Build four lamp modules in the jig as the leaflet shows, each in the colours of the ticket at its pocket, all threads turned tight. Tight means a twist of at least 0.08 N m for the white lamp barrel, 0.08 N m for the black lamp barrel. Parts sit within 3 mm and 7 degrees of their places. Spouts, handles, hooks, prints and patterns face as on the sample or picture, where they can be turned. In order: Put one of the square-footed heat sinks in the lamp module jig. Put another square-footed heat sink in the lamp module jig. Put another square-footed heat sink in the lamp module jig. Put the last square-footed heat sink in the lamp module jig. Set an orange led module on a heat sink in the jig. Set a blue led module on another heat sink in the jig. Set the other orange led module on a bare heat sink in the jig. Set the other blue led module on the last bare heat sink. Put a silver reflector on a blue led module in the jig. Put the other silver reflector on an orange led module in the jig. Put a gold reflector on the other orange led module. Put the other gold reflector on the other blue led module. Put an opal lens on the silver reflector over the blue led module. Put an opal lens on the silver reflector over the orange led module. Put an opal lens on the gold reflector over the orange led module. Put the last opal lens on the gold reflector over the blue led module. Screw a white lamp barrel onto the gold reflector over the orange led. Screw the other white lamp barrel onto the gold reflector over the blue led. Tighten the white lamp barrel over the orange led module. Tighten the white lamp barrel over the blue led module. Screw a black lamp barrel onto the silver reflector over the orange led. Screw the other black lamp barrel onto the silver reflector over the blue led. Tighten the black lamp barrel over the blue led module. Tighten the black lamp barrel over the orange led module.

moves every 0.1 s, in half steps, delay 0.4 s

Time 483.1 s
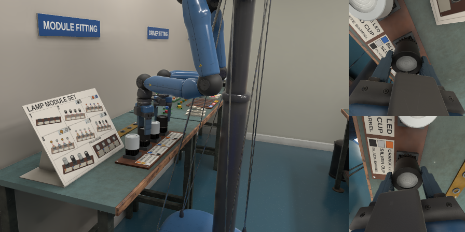C515 R489611633499600500403500525058e564547662 L470611578500600500464500593058e536544535

R503504499498610499500 L500504500500610500500
R503504499498612499500 L500504500500612500500
R501504498498612499500 L500504500500612500500
R501504498498610499500 L500504500500610500500
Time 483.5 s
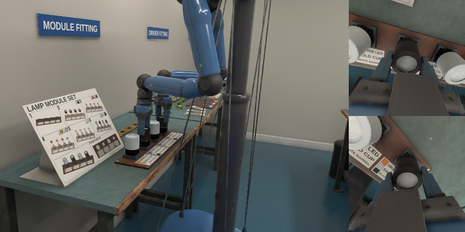C515 R489611633499600500453500588058e564547662 L470611578500600500545500589058e536544534

R500504500497610501500 L500504500500610500500
R501504498497610501500 L500504500499610502500
R501504498497612501500 L500504500499612502500
R501504498497612501500 L500504500500612500500
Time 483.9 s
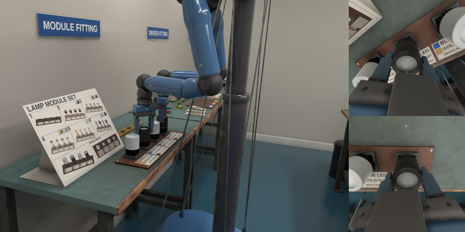C515 R489611633500600501534499594058e563547662 L470611578500600500596500527058e536544535

R500504500497610501500 L500504500502610501500
R500504500497610501500 L500504500502610501500
R500504500499610502500 L500504500501612503500
R500504500500612500500 L500504500502612501500
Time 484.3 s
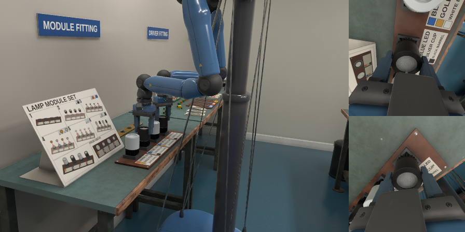C515 R489611633500600500593500538058e563547662 L470611578500600500584500447058e536544535

R500504500500612500500 L500504500502610501500
R500506500500602500511 L500506500500602500511
R500506500500564500500 L500506500502564501500
R500506500500524500500 L501506498502524501500
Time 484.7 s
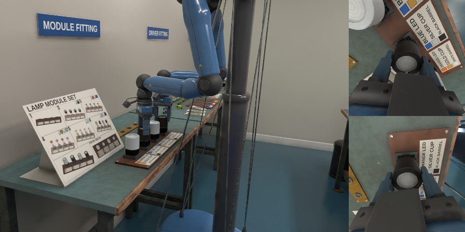C515 R489611633500600500591500458058e563547661 L470611578500600500517500402058e536544535

L500504500
hold
R500498500
hold
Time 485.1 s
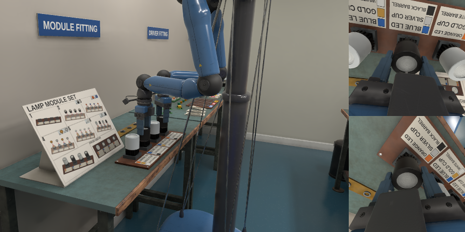C515 R489612633500600500551500414070e563547661 L470611578500600500460500408069e536544535

hold
hold
R500500500500484500500 L500500500500484500500
R500500500500464500500 L500500500500464500500
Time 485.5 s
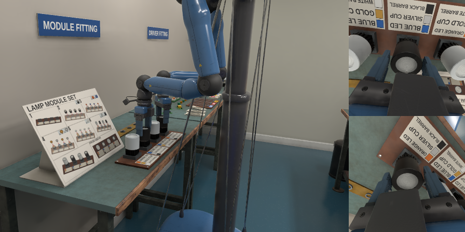C515 R489612633500600500551500414069e563547661 L470612578500600500459500409069e536544534

R500500500500434500500 L500500500500434500500
R500500500499406502500 L500500500500406500500
R500500500499394502500 L500500500501394498500
R500500500500390500500 L500500500501390498500
